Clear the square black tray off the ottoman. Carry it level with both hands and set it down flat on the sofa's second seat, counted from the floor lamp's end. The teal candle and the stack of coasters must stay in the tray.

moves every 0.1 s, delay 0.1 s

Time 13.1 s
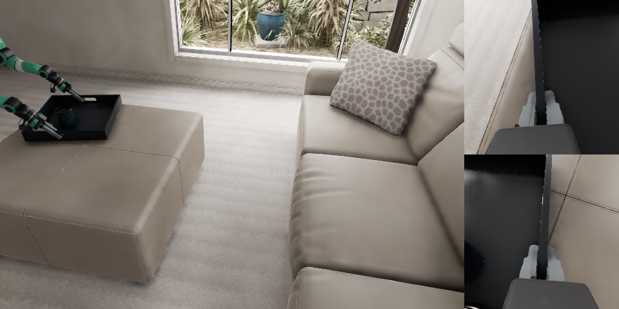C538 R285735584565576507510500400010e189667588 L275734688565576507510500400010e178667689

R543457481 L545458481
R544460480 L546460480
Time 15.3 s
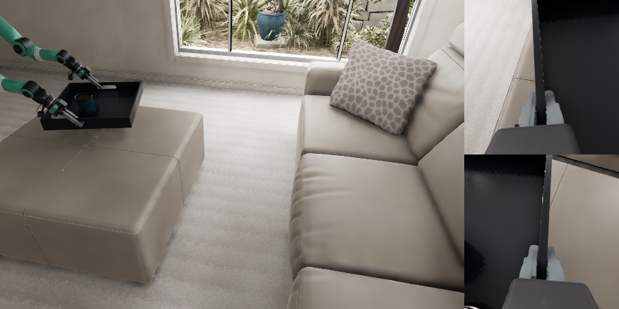C538 R328707566567574506509500400010e231648576 L319706670567574506509500400010e221650678

B532492497
B536491496
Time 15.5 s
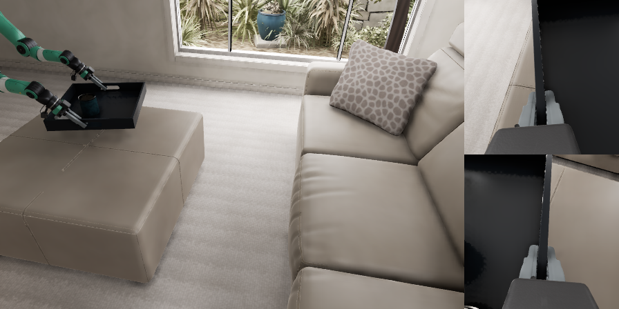C538 R334707565567574506509500400010e237648575 L325706669567574506508500400010e228650677

B539490495
B542489495
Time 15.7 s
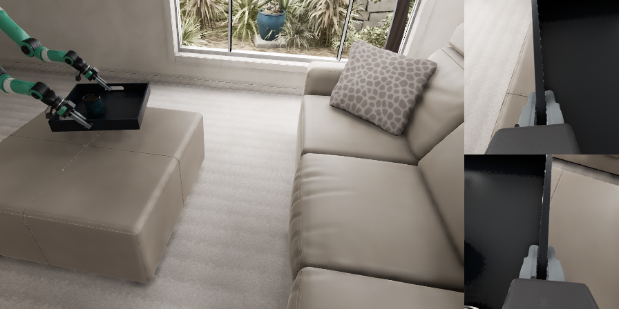C538 R339707563567574506508500400010e241648574 L330706667567574505508500400010e231650676

B545488495
B549487495
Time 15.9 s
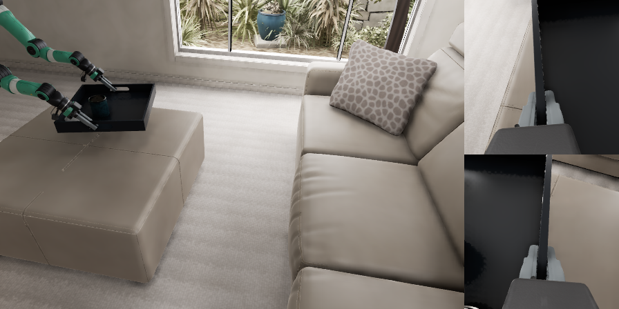C538 R347707561567574505507500400010e249648573 L339706665567574505507500400010e240650674

B552486494
B555485493
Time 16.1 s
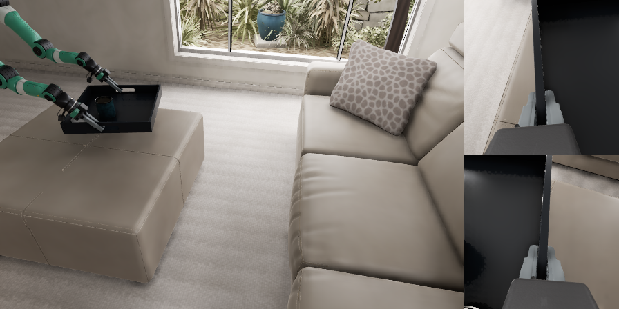C538 R358707557567574504507500400010e263648569 L351706661567574504506500400010e255650671

B558485493
B561484493
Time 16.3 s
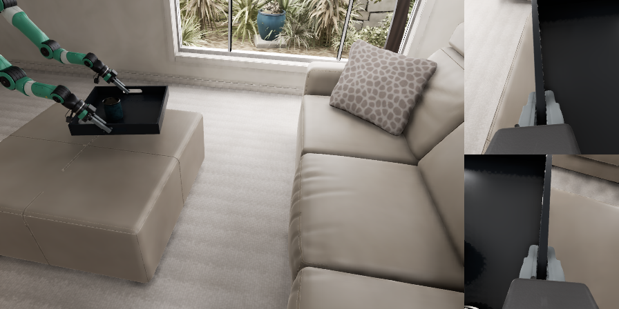C538 R366707554567574504506500400010e268648568 L360706658567574504506500400010e261650670

B563484493
B565483492
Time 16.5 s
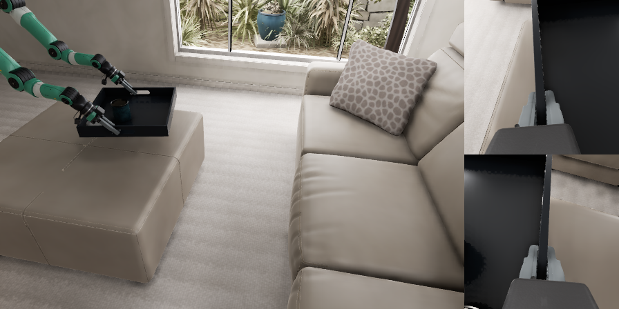C538 R378707550567574503505500400010e280648565 L372706655567574503505500400010e274650667

B567482492
B570481492
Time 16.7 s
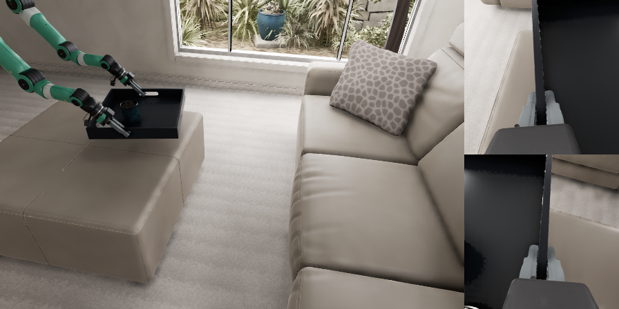C538 R390707546567574503504500400010e292648562 L386706650567574503504500400010e287650664

B572481492
B574481492
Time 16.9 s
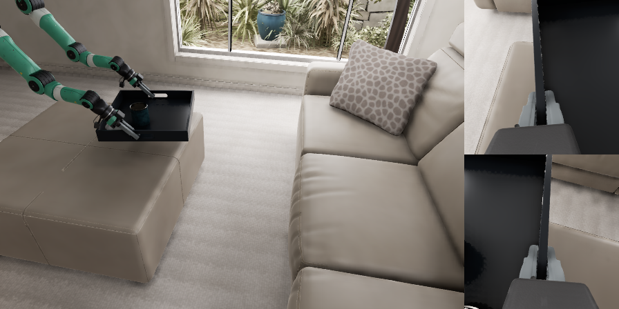C538 R406707540567574502502500400010e312648556 L403706644567574502502500400010e309650658

B575480491
B576480491
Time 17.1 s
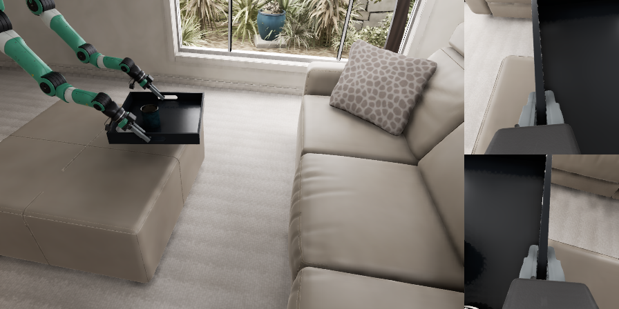C538 R417707536567574501502500400010e319648554 L415706640567574501502500400010e316650656

B577479491
B579479491
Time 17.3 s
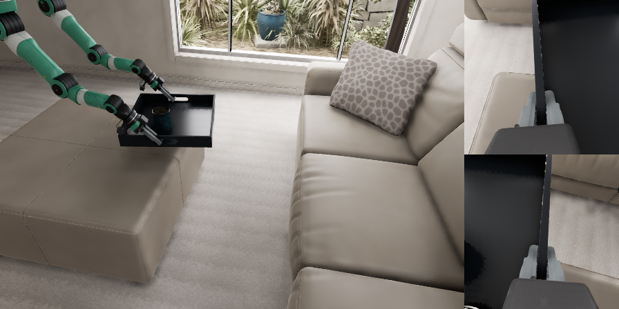C538 R434707529567574500500500400010e341648547 L434706633567574500500500400010e340650649

B580479491
B580479491
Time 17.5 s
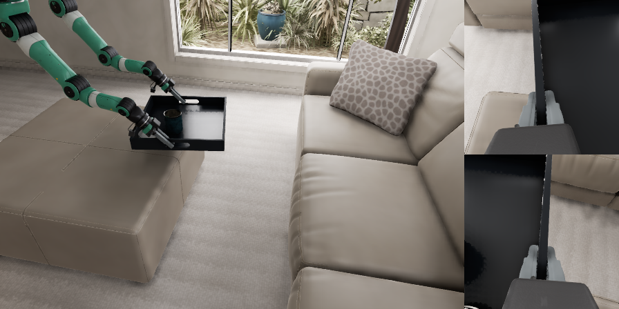C538 R449707523567574499499500400010e356648542 L450706627567574499499500400010e356650645

B580479491
B581478490
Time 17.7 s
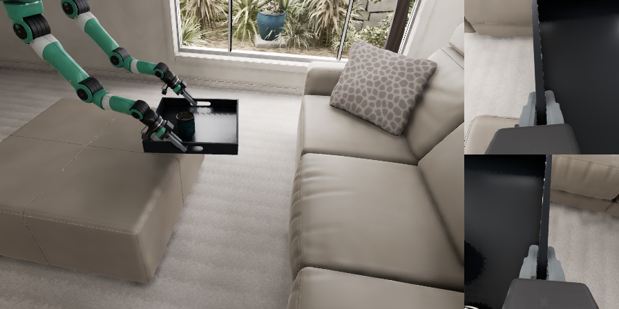C538 R460706519567574499498500400010e363648540 L462706623567574499498500400010e364650642

B582478490
B581478490
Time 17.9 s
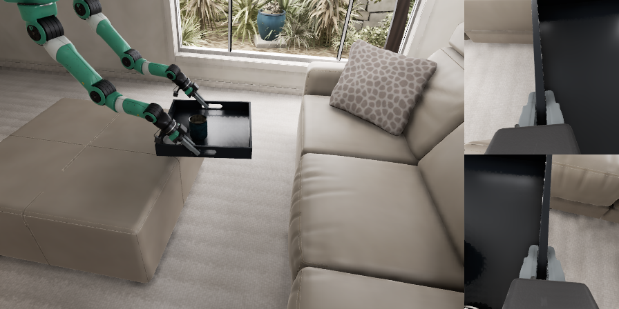C538 R475707512567574498496500400010e378648535 L478706616567574498496500400010e381650637

B581479491
B580479491
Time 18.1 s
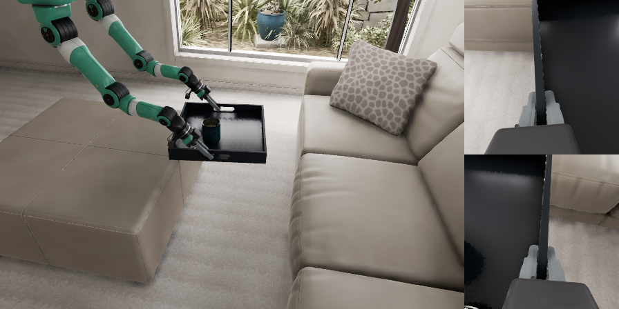C538 R490707505567574497495500400010e393648529 L495706609567574497495500400010e397650631

B580479491
B579479491
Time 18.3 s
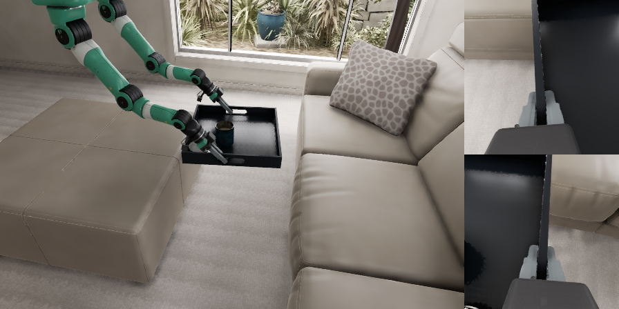C538 R504707499567574496494500400010e408648524 L510706603567574496494500400010e413650626

B578479491
B577480491
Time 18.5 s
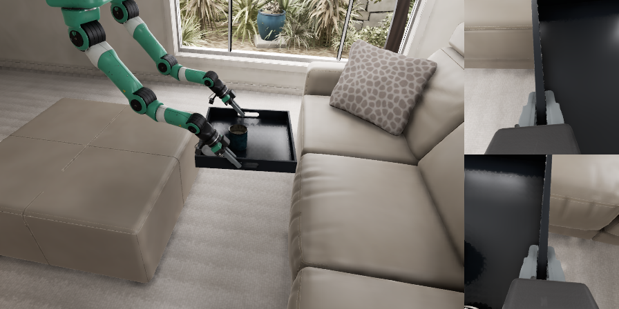C538 R518707492567574495493500400010e423648518 L526706596567574495493500400010e429650620

B575480491
B574481491
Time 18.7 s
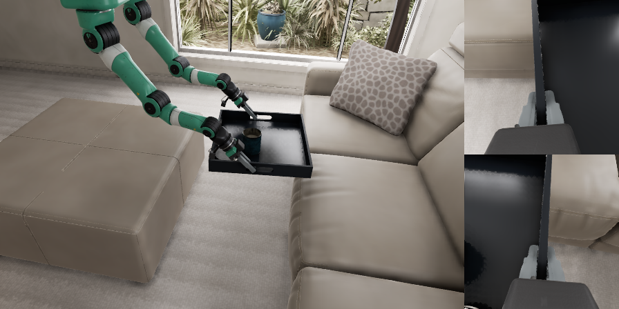C538 R532706485567574494491500400010e437648512 L541706588567574494491500400010e445650614

B572481492
B570482492
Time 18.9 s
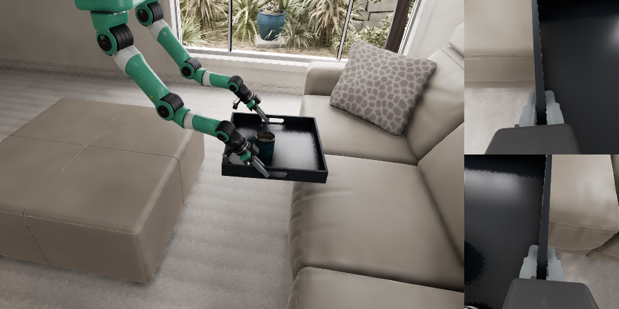C538 R549707476567574493490500401010e457648504 L559706580566574493490500401010e467650606

B568482492
B566482492
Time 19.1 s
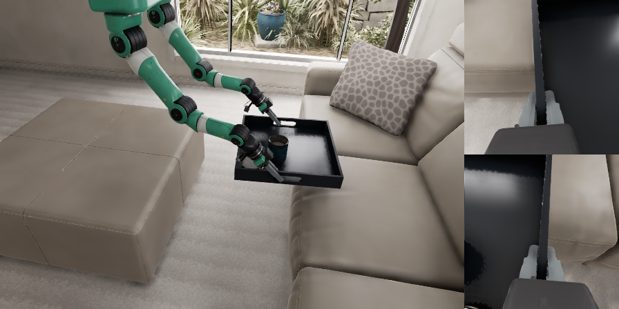C538 R558706471566574493489500401010e463648501 L569706575566574493489500401010e473650603

B564483493
B561484493
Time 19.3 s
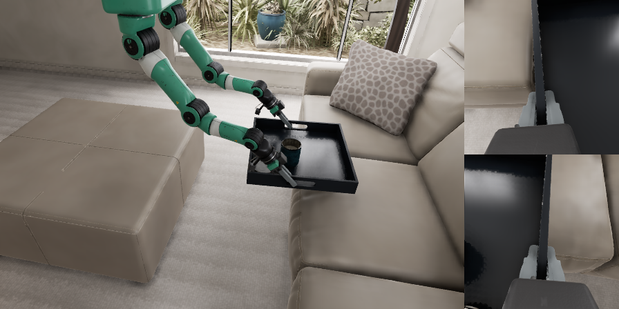C538 R570707465566574492488500401010e475648496 L582706568566574492488500401010e487650597

B558485493
B555485493
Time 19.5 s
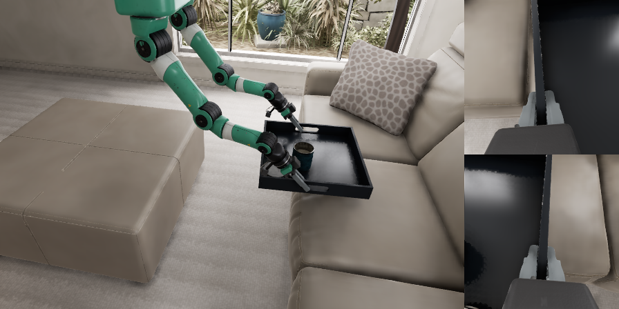C538 R583706457566574491487500401010e492648488 L597706561566574491487500401010e504650590

B552486494
B550487495
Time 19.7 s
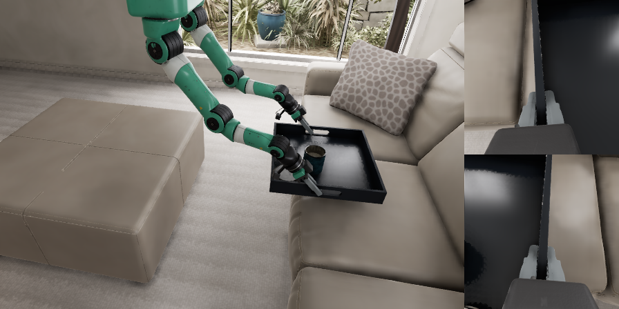C538 R590707453566574491486500401010e496648486 L605706557566574491486500401010e510650587

B547488495
B543489495
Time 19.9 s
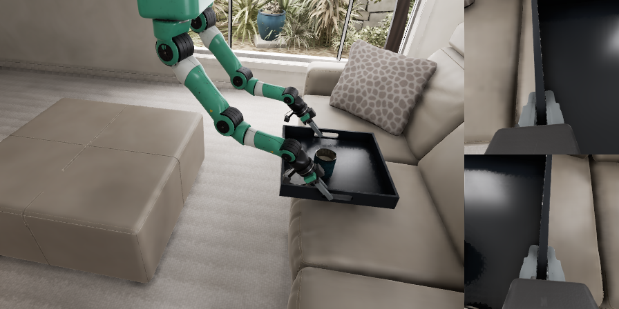C538 R599706448566574490485500401010e505648481 L614706551566574490485500401010e519650583

B539490495
B536491496
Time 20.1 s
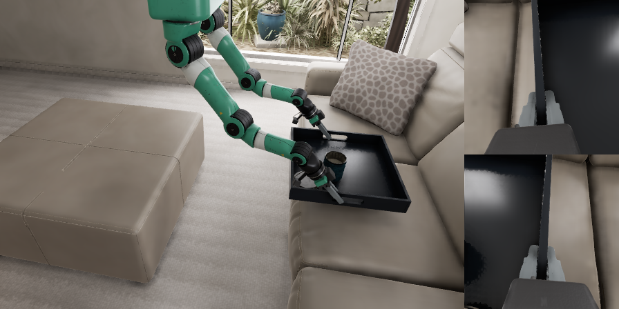C538 R607706444566574490485500401010e513648478 L623706547566574490485500401010e528650579

B533491496
B529492497
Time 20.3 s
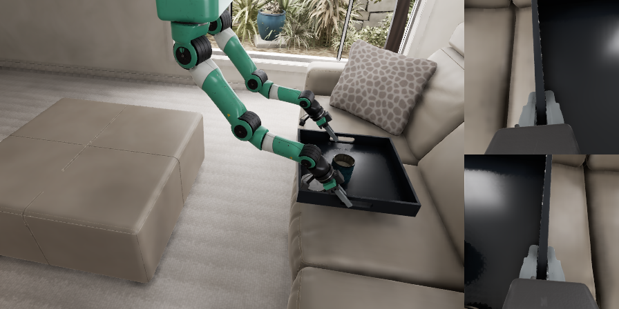C538 R614707439566574489484500401010e523648473 L631706542566574489484500401010e538650574

B525494497
B521497497
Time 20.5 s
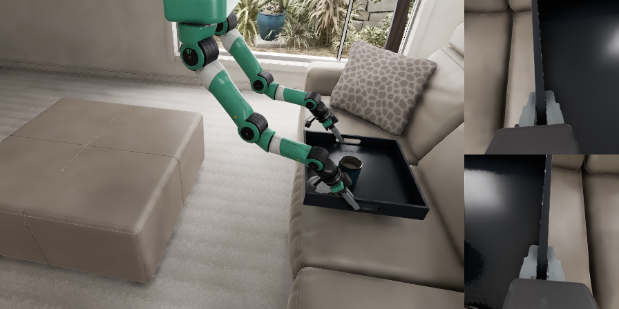C538 R618706437566574489483500401010e525648472 L635706540566574489483500401010e541650573

B518500498
B514501499
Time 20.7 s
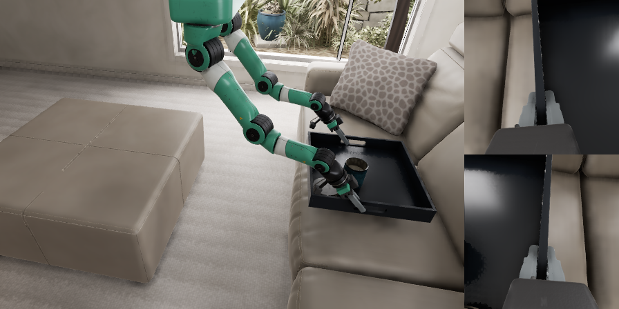C538 R623706434566574489483500401010e531648470 L640706537566574489483500401010e547650571

B510500499
B506499499
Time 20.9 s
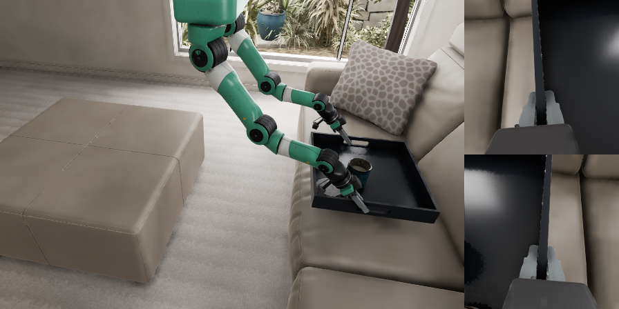C538 R625707434566574489483500401010e533648469 L643706537566574489483500401010e549650570

hold
hold
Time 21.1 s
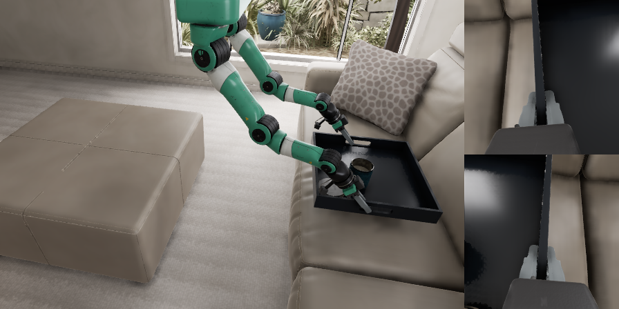C538 R626707434566574489483500401010e533648469 L644706536566574489483500401010e550650570

hold
hold
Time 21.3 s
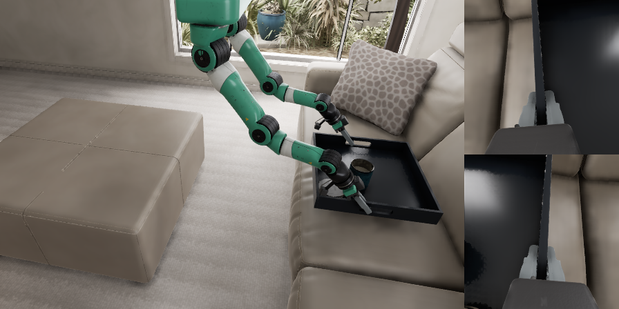C538 R626707433566574489483500401010e533648469 L644706536566574488483500401010e550650570

hold
hold
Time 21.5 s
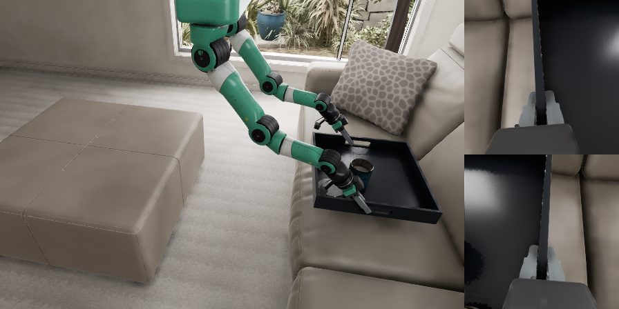C538 R626707434566574489483500401010e533648469 L644706536566574489483500401010e550650570

hold
hold
